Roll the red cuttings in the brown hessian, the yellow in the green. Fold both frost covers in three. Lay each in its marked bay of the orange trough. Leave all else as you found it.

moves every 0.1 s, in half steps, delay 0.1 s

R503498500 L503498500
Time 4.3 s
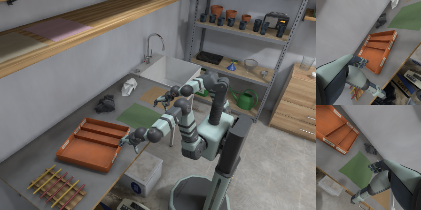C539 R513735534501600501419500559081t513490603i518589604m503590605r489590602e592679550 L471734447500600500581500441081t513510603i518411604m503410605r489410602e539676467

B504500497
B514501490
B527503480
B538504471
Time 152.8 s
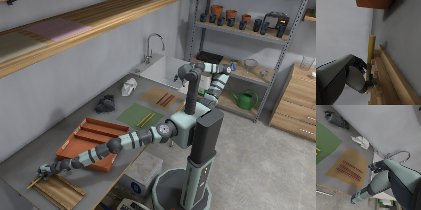C539 R550735614500600500434500575081t513490603i518589604m503590605r489590602e630696602 L339791434446575462581534453003t515474591i515453592m505464562r492466555e449745460

Lm500500497
Lt500495498i500504498r500500497
Lm500500497
Lm500500497r500500498
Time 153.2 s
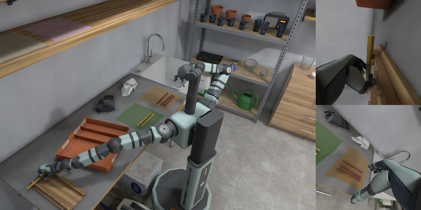C539 R550735614500600500434500575081t513490603i518589604m503590605r489590602e630696602 L339791434446575462581534453002t514473590i516453591m505463560r492466553e449745460

Lr500500498
Lm500500497r500500498
Li501504499r500500498
Lr500499498
hold
Lt501496499m500499499
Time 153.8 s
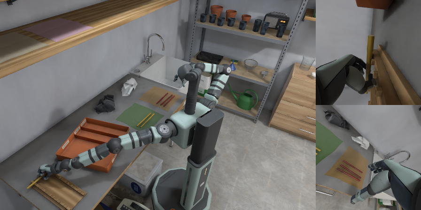C539 R550735614500600500434500575081t513490603i518589604m503590605r489590602e630696602 L339791434446575462581534453002t514473590i516453592m505463555r492466549e449745460

hold
hold
L506490500
L504484499
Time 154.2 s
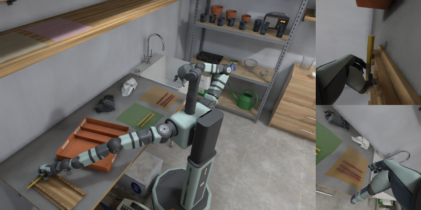C539 R550735614500600500434500575081t513490603i518589604m503590605r489590602e630696602 L339791434446575462581534453002t515472590i516453592m505462555r492465549e449745460

L503482500
L503484500
L504484501
L506484500
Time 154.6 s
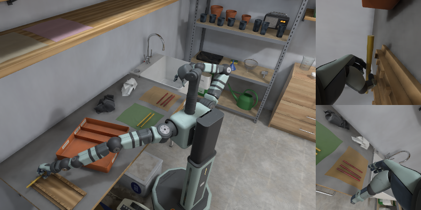C539 R550735614500600500434500575081t513490603i518589604m503590605r489590602e630696602 L339788434446575462581534453002t515472590i516453592m505462554r492465549e449743459

L503482500
L503482500
L503484500
L503484500
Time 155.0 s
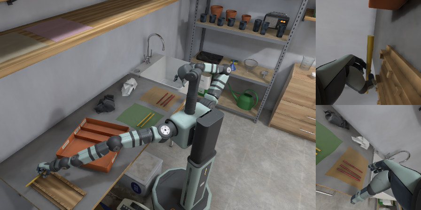C539 R550735614500600500434500575081t513490603i518589604m503590605r489590602e630696602 L339785434446575462581534453002t515472590i516453592m505462554r492465549e449740459

hold
L504494501
hold
hold
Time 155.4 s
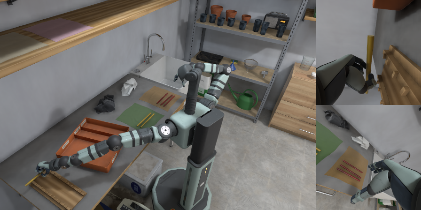C539 R550735614500600500434500575081t513490603i518589604m503590605r489590602e630696602 L339784434446575462581534453002t515472590i516453592m505462554r492465549e449739459

L503484503
L501468507
L504452516
L508446523499498501500
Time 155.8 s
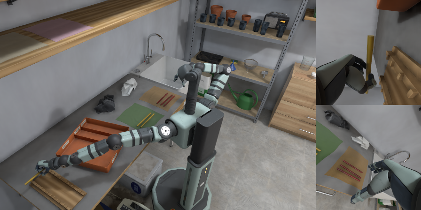C539 R550735614500600500434500575081t513490603i518589604m503590605r489590602e630696602 L338781435446575462581534453002t515472590i516453592m505462554r492465549e449737460

L515446533e512426516
L526452544e518420519
L537462559499498499500e522414531
L547470569499496496500
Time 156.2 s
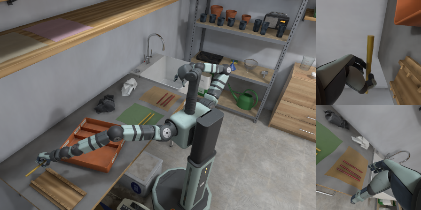C539 R550735614500600500434500575081t513490603i518589604m503590605r489590602e630696602 L341771443446575462581534453002t515472590i516453592m505462554r492465549e452721463

L553478574499496496500
L554486576497496497500
L554488576497496497500
L554490579499496496500
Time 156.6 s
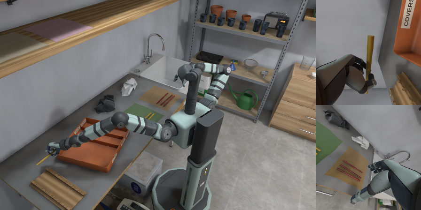C539 R550735614500600500434500575081t513490603i518589604m503590605r489590602e630696602 L352765461449575459583532455002t515472590i516453592m505462554r492465549e460701476

L555492577499496496500
L554494576497498497500
L554494576497498497500
L557496576499498496500
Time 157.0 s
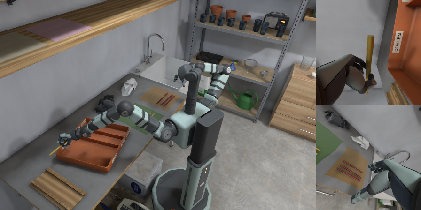C539 R550735614500600500434500575081t513490603i518589604m503590605r489590602e630696602 L362764475451576457585529456002t515472590i516453592m505462554r492465549e465694484

L557498576497500494500e530474543
L557500573497500494500
L558500572497500494500
L558500572497500494500
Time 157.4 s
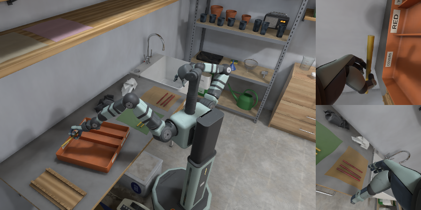C539 R550735614500600500434500575081t513490603i518589604m503590605r489590602e630696602 L374764492454577455586526456002t515472590i516453592m505462554r492465549e472688494

L558500572497500494500
L560500570497500494500
L560500570497500494500t501497499i500504497r499499499
L561500569497500494500
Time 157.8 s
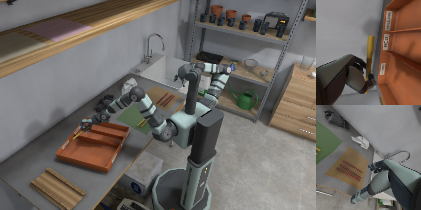C539 R550735614500600500434500575081t513490603i518589604m503590605r489590602e630696602 L387764508457577454587522455002t515472590i516453592m505462554r492465549e479685505

L561500569499500496500
L561500566
L563500565499500499500
L564500563
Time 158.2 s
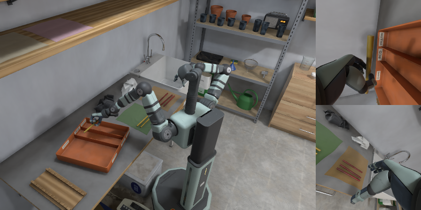C539 R550735615500600500434500575081t513490603i518589604m503590605r489590602e630696602 L402764525459578452587519455002t515473590i516454591m505462554r491464548e492684519

L567504560
L571508553
L577512548501502499500e538500519
L579516544500504497500e516498502
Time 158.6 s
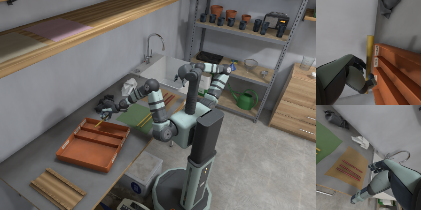C539 R550735615500600500434500575081t513490603i518589604m503590605r489590602e630696602 L415765537459578452587518455002t515473590i516454591m505462554r491464548e500684525

L579518538499504499500e499498496
L579518535500504500500e501502504
L577518531e505506511
L575518528500502500500e501508513
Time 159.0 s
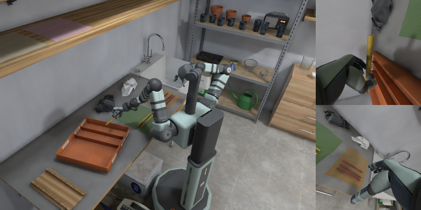C539 R550735615500600500434500575081t513490603i518589604m503590605r489590602e630696602 L432769546458578453586518453002t515473590i516454591m505462554r491464548e503684525

L562516521500504500500e494510511
L546512513e491508511
L525506506e494506508
hold
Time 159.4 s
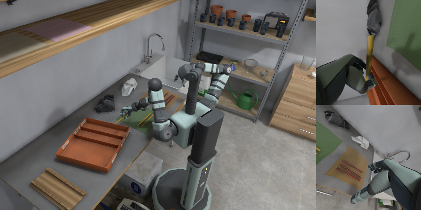C539 R551735615500600500434500575081t513490603i518589604m503590605r489590602e630696602 L446772552457578454585518451002t515473590i516454591m505462554r491464548e503685528

hold
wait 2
L497500497
L496500496
hold
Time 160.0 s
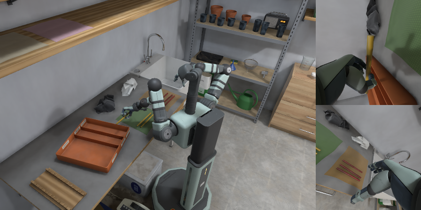C539 R551735615500600500434500575081t513490603i518589604m503590605r489590602e630696602 L447772552457578454585518451002t515473590i516454591m505462554r491464548e503685528

hold
hold
B499497500
B494489499
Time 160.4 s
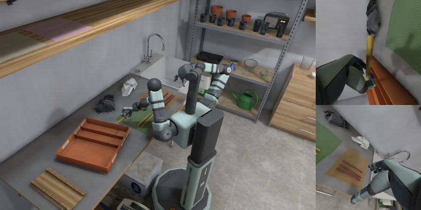C539 R551735615500600500434500575081t513490603i518589604m503590605r489590602e630696602 L447773552458578454585518451002t515473590i516454591m505462554r491464548e503685528

B488476498
B482463496
B477454495
B474448495
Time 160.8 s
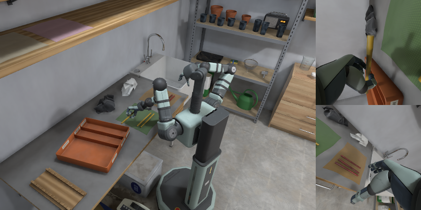C539 R563735618500600500434500575081t513490603i518589604m503590605r489590602e641696604 L459773556457578455585518450002t515473590i516454591m505462554r491464548e513685531

B474447495
B476450495
B479458496
B484468497
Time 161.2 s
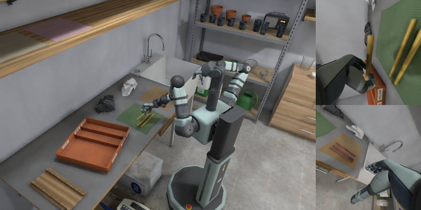C539 R591735625499600500436500576081t513490603i518589604m503590605r489590602e666696610 L485772565456578455584518449002t515473590i516454591m505462554r491464548e537685538

B490480498
B496492499
hold
hold
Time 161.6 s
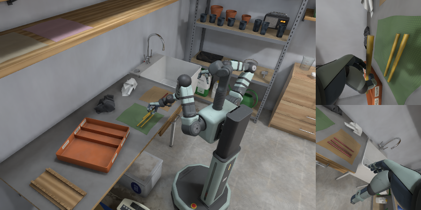C539 R599735627500600500436500577081t513490603i518589604m503590605r489590602e677696612 L493772567456578455584518449002t515473590i516454591m505462554r491464548e547686541

hold
hold
hold
hold
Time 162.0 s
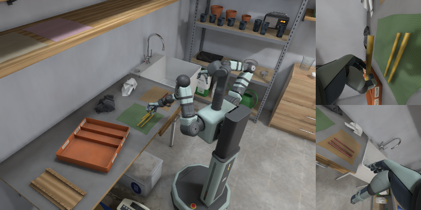C539 R598735627500600500436500577081t513490603i518589604m503590605r489590602e677696612 L493772567456578455584518449002t515473590i516454591m505462554r491464548e548685541

hold
L497502497
L500508497
L503518497
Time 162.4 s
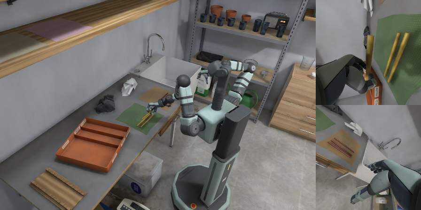C539 R598735627500600500436500577081t513490603i518589604m503590605r489590602e677696612 L492773567456578455584518449002t515473590i516454591m505462554r491464548e547685541

L503532497
L501542499
L501546499499500501500
L501546499e478538535
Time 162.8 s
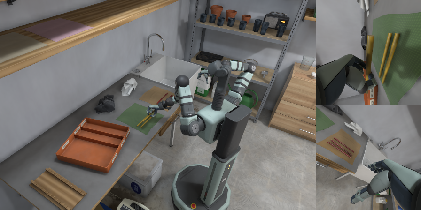C539 R598735627500600500436500577081t513490603i518589604m503590605r489590602e677696612 L493782567456578455584518449002t515473590i516454591m505462554r491464548e546691549

L503544500e466540531
L501544499500498500500e474538528
L500536497
L501524499
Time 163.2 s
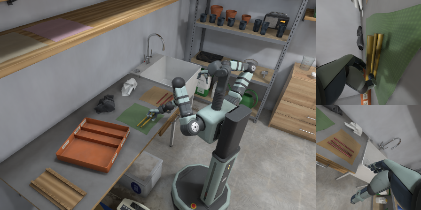C539 R598735627500600500436500577081t513490603i518589604m503590605r489590602e677696612 L493791567456577454585518450002t515473590i516454591m505462554r491464548e541699555

L503512497
hold
hold
hold
L499500499
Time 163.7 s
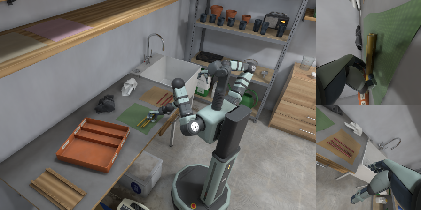C539 R598735627500600500436500577081t513490603i518589604m503590605r489590602e677696612 L493793567456577454584518450002t515473590i516454591m505462554r491464548e542701556

L499504499
L500508497
L500508497
L500508497
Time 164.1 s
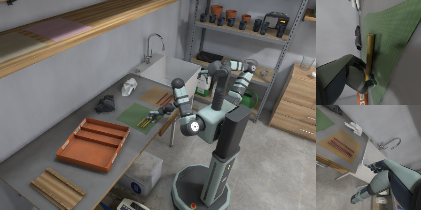C539 R598735627500600500436500577081t513490603i518589604m503590605r489590602e677696612 L493794567456577454584518450002t515473590i516454591m505462554r491464548e541701556

L500500497t499496499i500503499
hold
hold
hold
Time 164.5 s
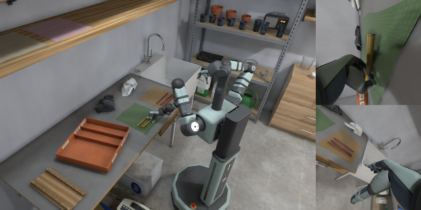C539 R598735627500600500436500577081t513490603i518589604m503590605r489590602e677696612 L493794568456577454584518450002t514472590i516453591m505462554r491464548e541702557

hold
hold
hold
L500498497t501498499i501502499r500500501
L501498496t500499499i500501499
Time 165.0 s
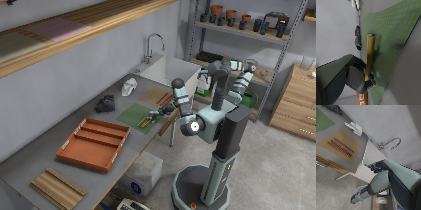C539 R598735627500600500436500577081t513490603i518589604m503590605r489590602e677696612 L493794567456577454584518450002t514472590i516453591m505462554r491464548e541702557

L503498494t499500500i500501500r500500499
Lt500501500i500499500r500500499
Li500499500
Lt501501500i500499500
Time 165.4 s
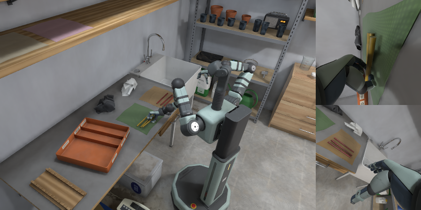C539 R598735627500600500436500577081t513490603i518589604m503590605r489590602e677696612 L493794567456577454584518450004t514474591i516452592m505462554r491464548e542701556

Lt500502500i500498500
Lt500506500i499494499m500500501r500500501
Lt500506501i499492500m500501504r500501504
Lt500503500i499494500m500501506
